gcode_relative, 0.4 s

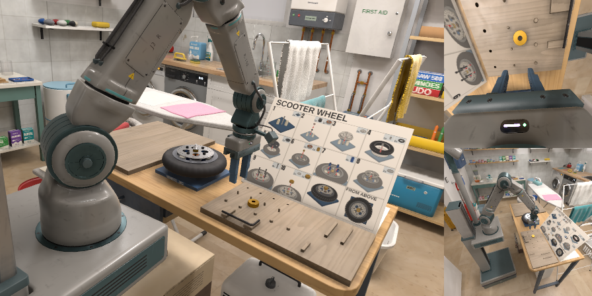R 481 -124 79, 0 1 -100, -99 12 0, 42. Base. Camera -304 -491 482, 82 45 -35, 51 -85 10

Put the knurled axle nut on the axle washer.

G91 G1 X-17.4 Y-54.0 Z-19.5 A-0.2 B-0.2 C1.1 S41.7
